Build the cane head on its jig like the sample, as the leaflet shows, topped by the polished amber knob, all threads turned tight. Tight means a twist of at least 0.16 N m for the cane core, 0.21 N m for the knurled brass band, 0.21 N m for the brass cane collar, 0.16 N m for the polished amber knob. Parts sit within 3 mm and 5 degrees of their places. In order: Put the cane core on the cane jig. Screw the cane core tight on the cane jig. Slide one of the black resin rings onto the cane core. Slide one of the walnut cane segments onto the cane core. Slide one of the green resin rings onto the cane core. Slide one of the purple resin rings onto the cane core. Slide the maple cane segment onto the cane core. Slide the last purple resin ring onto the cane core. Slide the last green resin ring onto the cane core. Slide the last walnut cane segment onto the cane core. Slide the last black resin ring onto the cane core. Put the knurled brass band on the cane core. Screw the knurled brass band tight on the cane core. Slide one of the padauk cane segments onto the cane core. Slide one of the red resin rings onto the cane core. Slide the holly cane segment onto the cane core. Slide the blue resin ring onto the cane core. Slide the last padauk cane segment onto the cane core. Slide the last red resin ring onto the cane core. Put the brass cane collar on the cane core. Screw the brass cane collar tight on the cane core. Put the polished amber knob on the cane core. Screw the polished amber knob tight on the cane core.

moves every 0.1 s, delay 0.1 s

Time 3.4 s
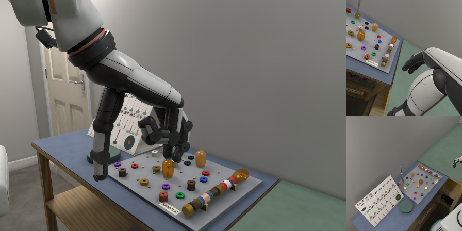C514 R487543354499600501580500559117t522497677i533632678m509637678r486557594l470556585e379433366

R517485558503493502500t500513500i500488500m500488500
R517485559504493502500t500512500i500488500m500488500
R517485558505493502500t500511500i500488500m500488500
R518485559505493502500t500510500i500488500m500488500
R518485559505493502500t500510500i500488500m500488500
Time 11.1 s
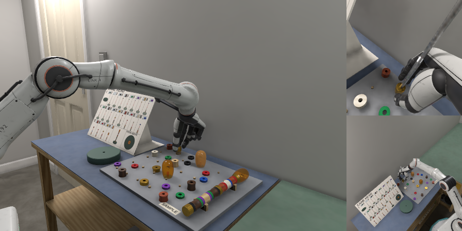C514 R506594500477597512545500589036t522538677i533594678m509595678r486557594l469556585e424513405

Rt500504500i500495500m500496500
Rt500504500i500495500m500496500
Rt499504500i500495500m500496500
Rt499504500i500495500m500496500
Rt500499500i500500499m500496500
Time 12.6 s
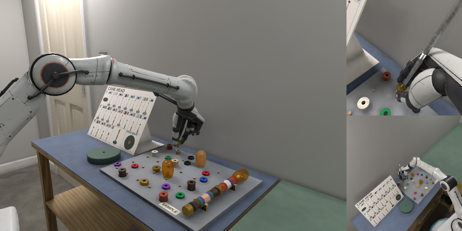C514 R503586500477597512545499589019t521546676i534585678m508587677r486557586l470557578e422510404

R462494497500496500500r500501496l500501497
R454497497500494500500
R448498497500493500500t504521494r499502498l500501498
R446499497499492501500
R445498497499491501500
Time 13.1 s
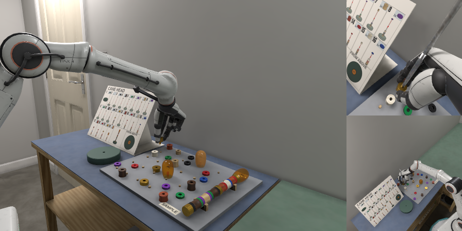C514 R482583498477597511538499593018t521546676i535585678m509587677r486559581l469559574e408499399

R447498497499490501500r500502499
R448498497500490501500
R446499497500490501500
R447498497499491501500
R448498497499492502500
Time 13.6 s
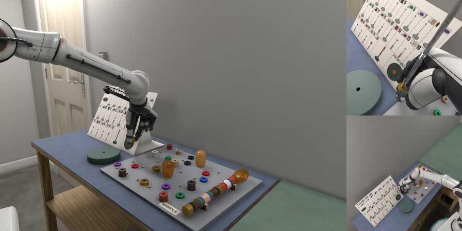C514 R452583496476597506521499598018t521546676i535584678m509586677r486561580l469559573e393491392

R450499497500493502500
R457503497500495501500
R466506498500497501500t504521493i497487495m500491496
R479510498
R490512498500499501500
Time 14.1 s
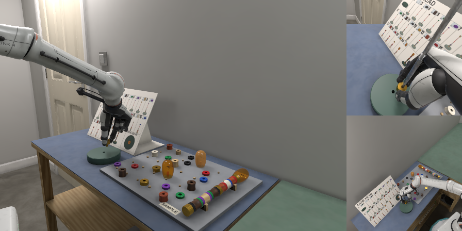C514 R427585494476597503511499599018t521546676i535584678m509586677r486561580l469559573e382487385

R497508499
hold
R500498499500500501500
hold
hold
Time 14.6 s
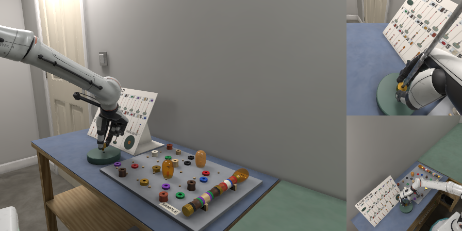C514 R425589494474597503510500600018t521546676i535584678m509586677r486561580l469559573e382487386

R501499500501500499500
R502500500502500499500
R501501500
R501502499
R500501499
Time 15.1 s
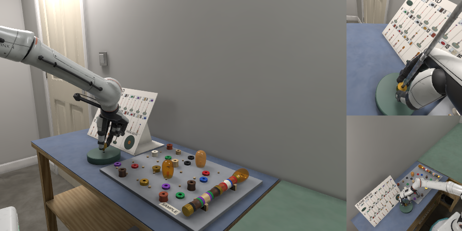C514 R425590494475597504510498600018t521546676i535584678m509586677r486561580l469559573e382487386

R500501499
R500501499t505521494i496486495m499492497
R500501499
R500501499
R500502499
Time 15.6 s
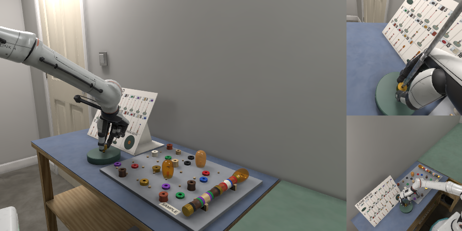C514 R425591495475597504510498600019t522545676i533585678m509586677r486561580l469559573e383487386

R500502499
R500502499
R500501499
R500501499
hold
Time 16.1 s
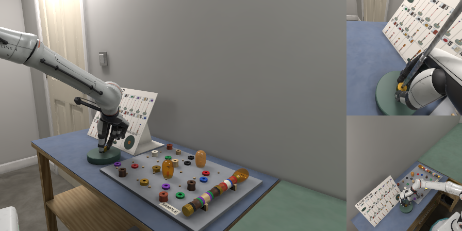C514 R425593495475597504510498600019t522545677i533584678m508585677r486561580l469559573e383487387

hold
R500500499500507500500
R500500498500514500500
R499500498500520499500t502523493i498486495m500495498
R499501498500524499500
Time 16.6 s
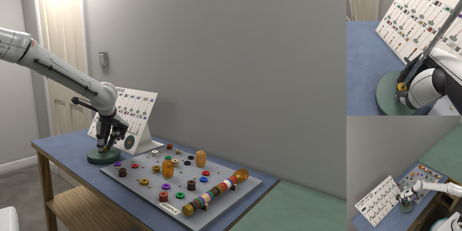C514 R425593494475597508524498597019t523545677i533584678m508585677r486561580l469559573e381487385

R499500498500523499500
R499501498499520499500
R500501498499518499500
R500501498500515499500
R500501498500513499500
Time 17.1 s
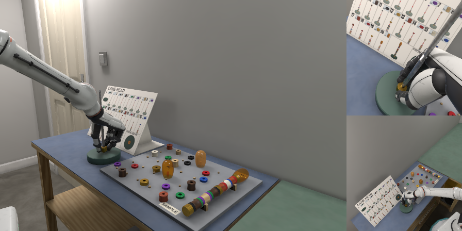C514 R425593494480597516560498580018t522545677i534584678m509585677r486561580l469559573e373485377

R500501499500512499500
R500501499499512500500
R500501499499511500500
R500501499500512499500
R500501498500513499500
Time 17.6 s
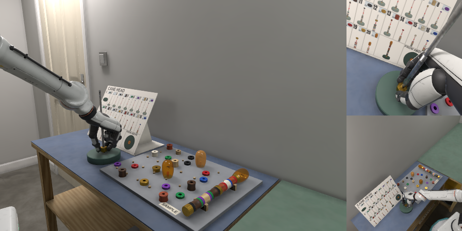C514 R425593494485597521577498564018t521545677i534584678m509585677r486561580l469559573e371485374

R500501498499515500500
R500501499499517500500
R500501499499520499500
R500500499499526499500
R500500499500532499500
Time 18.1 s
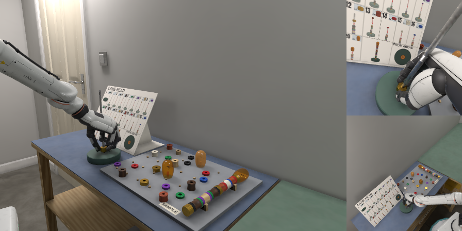C514 R424593494492597524594499535018t521545677i534584678m509586677r486561580l469559573e371485374

R500500499500536499500
R500499500500539499500
R500499501499541500500
R501499501499542500500
R501498501499544500500
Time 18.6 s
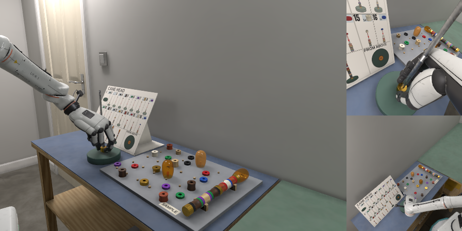C514 R424593494510596524593499464018t520545677i534583678m509585677r486561580l469559573e372487391

R501498502499545500500
R501498502500545500500t506522493
R501498502500546500500
R502498502500547500500
R502498503500544500500
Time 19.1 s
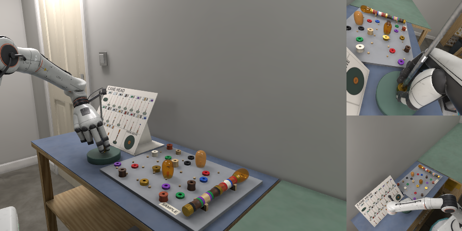C514 R424593495525597507533499405018t519545676i534583678m509586677r486561580l469559573e376500419

R502497502500537500500
R502495501500527500500
R502494500501514500500t508521493i497485494m500492497
R502493500
hold
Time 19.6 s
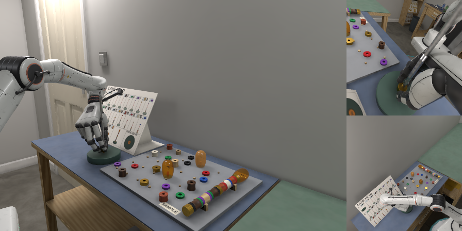C514 R424593495525597494483498402018t519546676i534584678m509587678r486561580l469559573e385513433

hold
Rt506514496i498489496m500494498
R502494499500499499500t502504499i499497499m500498499
R501494499500498499500t500499500i500501500m500501500
R501494499500497500500t500499500i500501500m500501500
R501496499500495500500t500498500i500502500m500501500
R500499499500491500500t500498500i500503500m500501499
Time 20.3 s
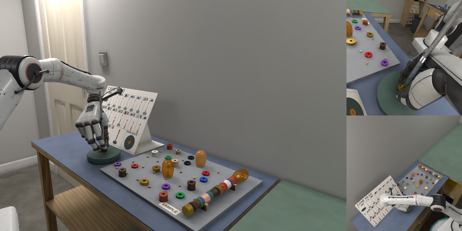C514 R425592495525597495486498401022t519545676i534585678m509590679r486561580l469559573e385512433

R499499498500483500500t500494500i500508500m500505499r500499502l500499502
R500499497500475500500t501494500i500509500m500508499
R500498497500466500500r500497508l501497507
R500498497500459500500m500502500r500498505l501499505
R499498496500456500500r500499504l501499503
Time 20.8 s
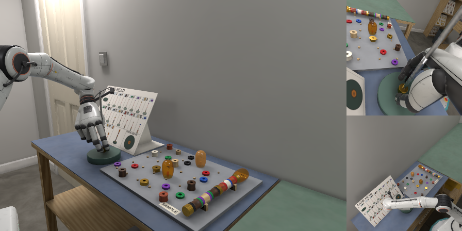C514 R425592495525597505526498403037t520538676i534595678m509597677r486559583l469557576e379504424

R500498496500456501500t501499501m500498501r500500503l500500502
R500499496500456501500l500500502
R501499496500457500500t501500500m500499500r500500503l500500502
R501499497500458499500r500500503l501500502
R501499497500460499500r500500503l501500502
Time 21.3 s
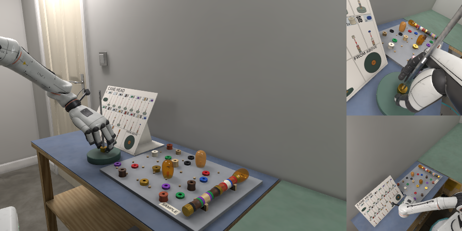C514 R424592495513597522590498456038t521537677i534596678m509596678r486558589l469556581e373489397

R502499497500462499500r500500503l501500502
R503499497500463499500r500499502l500500502
R502499497500466500500l500499502
R502499497501468500500
R503498498501474500500
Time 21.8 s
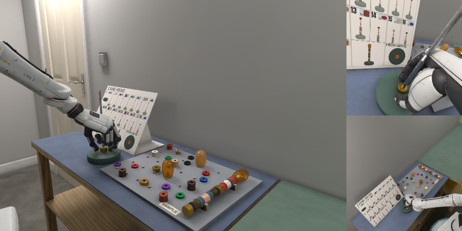C514 R424593494496597524596497528037t521538676i534596678m509596678r486557593l469556584e371485376

R503498499501480500500
R502498499501485500500
R503499499501487500500
R503499499501489500500
R502499499501490500500
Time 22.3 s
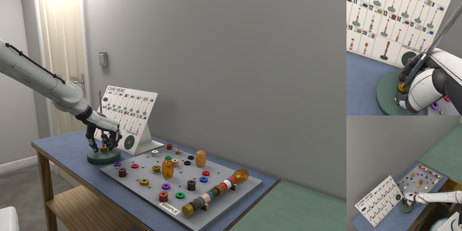C514 R424593494488597522578496562037t521538676i534596678m509596678r486557594l469555585e371485373

R501499499501491500500
R501499500501491500500
R501499499500490500500
R501500499500490500500
R501500500501488501500
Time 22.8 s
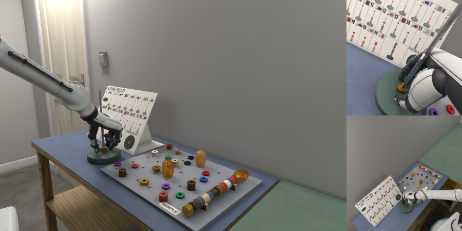C514 R425593494484597520565495576037t521538676i534596678m509596678r486557594l469555585e371485374

R501499500501486501500
R501498500501484500500
R501499500501481500500
R501499501501477501500
R502500501501471501500
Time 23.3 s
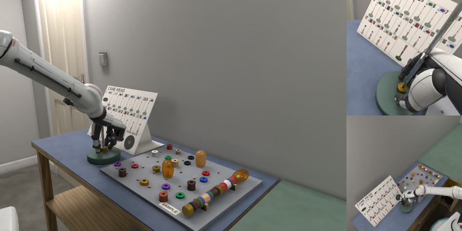C514 R425593494480597515541494591037t521538676i534596678m509596678r486557594l469555585e375485378

R502500501501466501500
R502500502501463501500
R502500502500461501500
R501500502499459501500
R500500501499458502500
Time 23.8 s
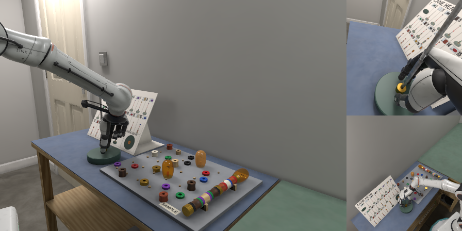C514 R425593495475597501477493597037t521537676i534596678m509596678r486557594l469555585e391491394

R499500501499459502500
R499500502499459501500
R498500502498459501500
R498501501497463501500
R498501500497470501500
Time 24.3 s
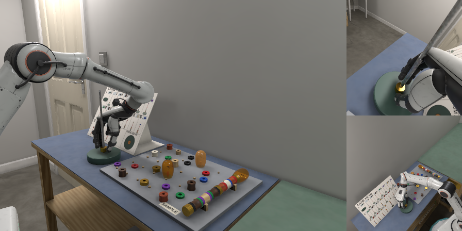C514 R425593496482597484414493551037t521537676i534596678m509596678r486557594l469555585e406506416

R499500500498479501500
R500500499498490500500
hold
hold
hold
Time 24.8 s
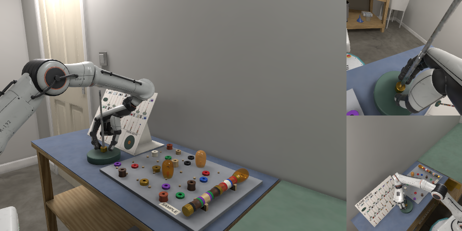C514 R425593496488597477403493521037t521537676i534596678m509596678r486557594l469555585e408515425

hold
R499499497499502500500t500501500i500498500m500499500
R499499496499503500500t500504500i500494500m500495500
R500499497500502500500
R500499498501502500500t500504500i500494500m500495500
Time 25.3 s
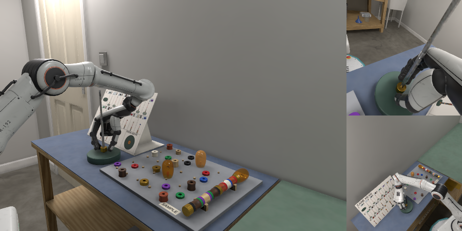C514 R425593495488596476403494524034t521539676i534594678m509594678r486557594l469555585e408514425

R500499498501503500500t500504500i500494500m500495500
R500498498500504500500i500494500m500495500
R500499499500511500500t500503500i500494500m500495500
R501499498500519500500t500499500i500499499m500495500
R502499497501529500500t500501500i499497499m500499500
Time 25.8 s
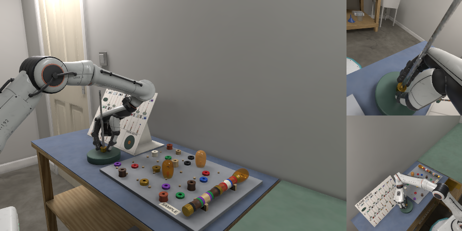C514 R425593495485596477406493533022t521543677i534586679m509587678r486557594l469555585e407512422

R502499496501537499500t501508498i499495498m500497498r500500499l501500498
R502499495501541499500t502515496i498491498m500495497r500500496l501501496
R502499495502542499500t502518495i498490497m500492496
R501498495502543498500r500500496l501501496
R500499496501543498500i498490497m500492497r500500496l501501497
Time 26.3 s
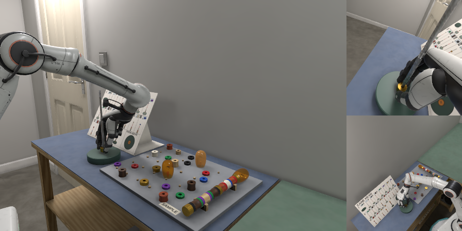C514 R425594495473596490447494585019t521545676i534585678m509586678r486557590l470556581e400497404

R500499496501541498500r500500496l501501497
R499499496501540498500t503517495r500501496l500501497
R499499496501538498500r500501496l500501497
R498499496501533497500
R498500496500528497500r499501496l500501497
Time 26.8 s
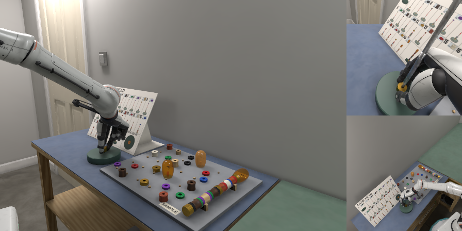C514 R425593494474596511522494597019t521544676i534584678m509585678r486558585l470558576e381486384

R498500497500523498500
R499500497500518499500
R499500498499515499500r500502498l500501498
R499500498499512499500
R499500498500510499500
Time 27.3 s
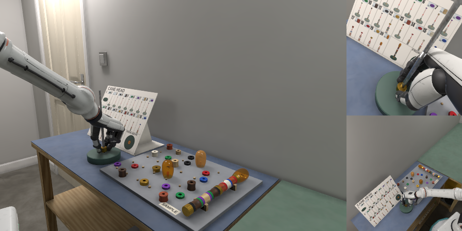C514 R425593494483596521560494580019t521545676i534584678m509585678r486559581l469559573e372485375

R499500498500509499500
R500500498499508499500
R500500498499507500500
R499500498500508500500
R499500498500509500500
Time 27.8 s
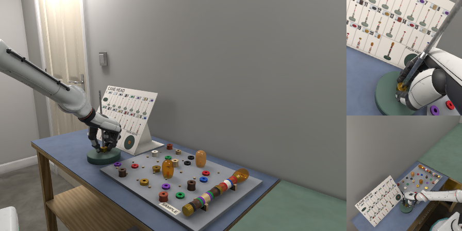C514 R425593494487596523572493569019t522545676i534585678m509585678r486560579l469560572e371485372

R499500498499510500500
R499500498499512500500
R499500498500514500500
R499500498500519500500
R499500498499525499500
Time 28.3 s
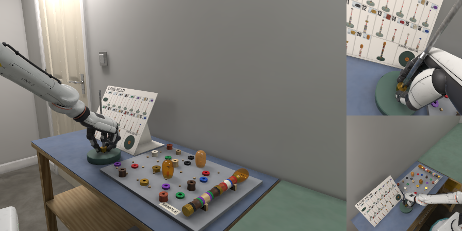C514 R424593494492596526585493552019t521545676i534585679m509585678r486560579l469560572e370485372

R498499499499530499500
R498499499500533499500
R498499500500535500500
R498498500499536500500
R498498501499538500500
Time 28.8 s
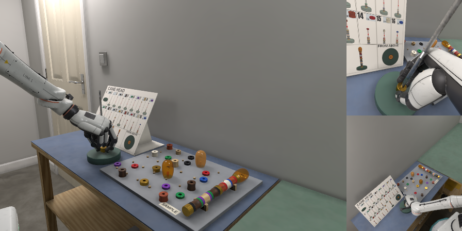C514 R424594494508596527600493497019t522544676i534584678m509585678r486560579l469560572e372486383

R498498502500540501500
R498498502500541501500
R499498502499541501500
R499498503499542501500
R499498503500542500500
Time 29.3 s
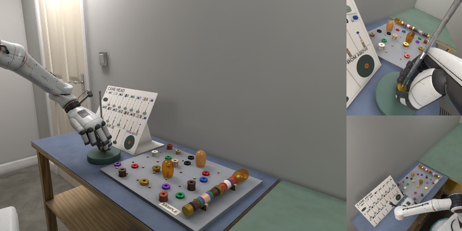C514 R424594494524596514569493428019t521544676i534584678m509584678r486560579l469560572e373495411

R500498503501542500500
R500498503501541501500
R501498503501537501500
R501498503501528501500
R500498502501519501500
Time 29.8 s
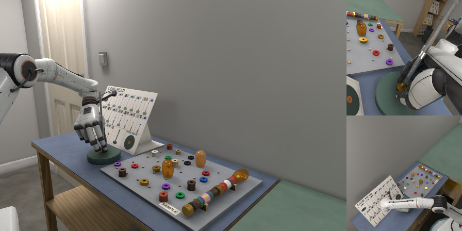C514 R424594495527596493498493400019t521544676i534584679m509585678r486560579l469560572e382512433

R500498501501509501500
hold
hold
Rt502514496i499491497r499501500
Rt501506499i499496499m500497499
R500497500500498501500t500499500i500501500m500501500r500499500
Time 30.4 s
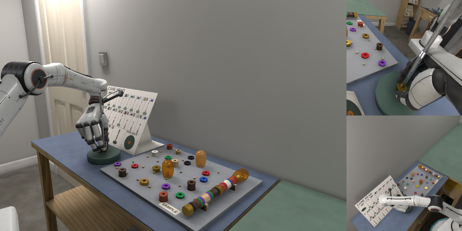C514 R424594495525596488480493402019t521545676i534585679m509585678r486560579l469560572e385517437

R500497500500497501500t500499500r501500500
R500498500501495500500t500498500i500502500m500502500
R500498499501492500500t500498500i499501500m500502500
R500498498500485501500t500495500i499504499m500505499r500500501l500500501
R500499497500478501500t500493500i499510499m500509499r500497504l500499502
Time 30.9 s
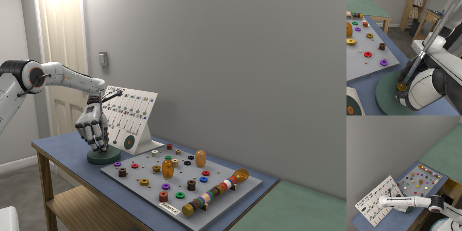C514 R423594495525596490488493401024t521543676i534588679m509588678r487560580l469560572e384515436

R499499496500470500500t500495500m500509499r499497509l501497507
R499498495500462500500t500498500i500505500m500504500r499498506l501497509
R499498495500458500500i500499500r499499504l500499506
R500498495500457500500i500498500r500500503l500500504
R500498495500458500500l500500502
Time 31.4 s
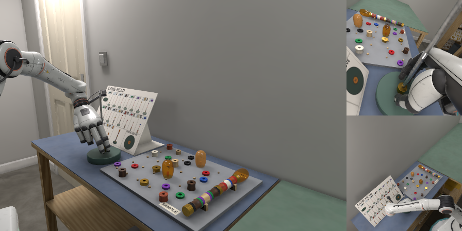C514 R424594495526596506547493412039t521537676i534597678m509597677r486557587l469557580e375500421

R501498495500458500500m500499500r500500503l501500502
R501498496500459500500r500500503l501499502
R502499496500460501500r500500503
R502499496500462501500r500500503
R503499496501464500500l500499501
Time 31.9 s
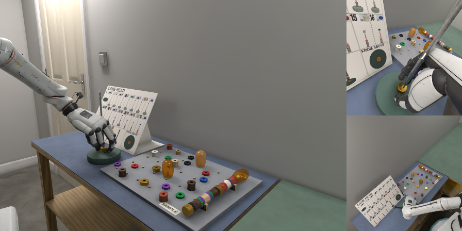C514 R424594494513597523596493473038t521537676i534596678m509596677r486557592l470556584e372488393

R502499497501464500500
R502499497501466500500
R503499498501471500500
R503499498500474500500
R502499498500479500500
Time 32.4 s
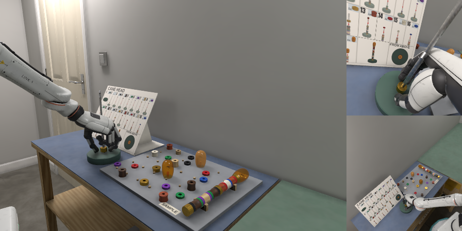C514 R424594494496597526593494537037t522537676i534596678m509596677r486557594l469555585e371485374

R502499498501484500500t499500501
R503499499501487500500
R503499499501489500500
R502500498501491501500
R502500498500492501500
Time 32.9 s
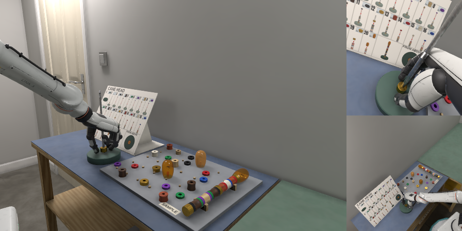C514 R424593494489597524576493564037t522537677i534596678m509596677r486557594l469555585e370485372

R502500499500492500500
R501500500501492500500t498499500
R501500500501492500500
R501500500500491500500t498499499
R501500499500489500500
